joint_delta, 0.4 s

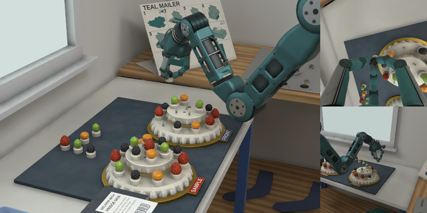R joints 4 26 116 -20 -84 -166, 580 -96 168, 32 -16 -94, -83 44 -35, 17, tips 0 -17 152, 14 8 152, -14 8 152. Torso joints 678. Base. Camera -253 1100 684, 54 -74 -40, -81 -59 1

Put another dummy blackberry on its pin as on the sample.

R463375696420406515485t500508497i489493494m513493493 B500500500
